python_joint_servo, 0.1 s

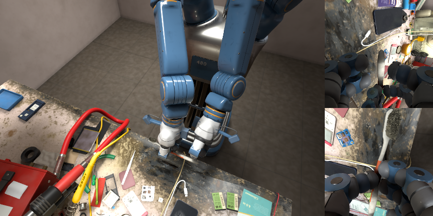R joints -11 70 5 63 141 -42 39, 649 -1 115, 28 5 -96, -96 1 -28, 0, tips 0 -12 107, 15 9 112, -16 11 112. L joints -34 64 -39 100 161 20 31, 637 84 133, 71 -7 -70, 69 -11 71, 23, tips 0 23 108, 15 -22 109, -15 -22 109. Torso joints 196. Camera 865 88 655, -52 -26 -81, -43 90 -2
right.servo_j([-0.196, 1.215, 0.094, 1.099, 2.458, -0.725, 0.673])
right.gripper.move(0.000)
right.move_thumb(0.000, -0.012, 0.107)
right.move_index(0.015, 0.009, 0.112)
right.move_middle(-0.016, 0.011, 0.112)
left.servo_j([-0.595, 1.121, -0.686, 1.749, 2.815, 0.340, 0.536])
left.gripper.move(0.023)
left.move_thumb(0.000, 0.023, 0.108)
left.move_index(0.015, -0.022, 0.109)
left.move_middle(-0.015, -0.022, 0.109)
torso.move(0.196)

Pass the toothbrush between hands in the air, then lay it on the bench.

right.move_thumb(0.000, -0.010, 0.105)
right.move_index(0.014, 0.008, 0.111)
right.move_middle(-0.015, 0.007, 0.109)
left.servo_j([-0.605, 1.140, -0.702, 1.743, 2.825, 0.357, 0.530])
left.move_thumb(0.000, 0.024, 0.108)
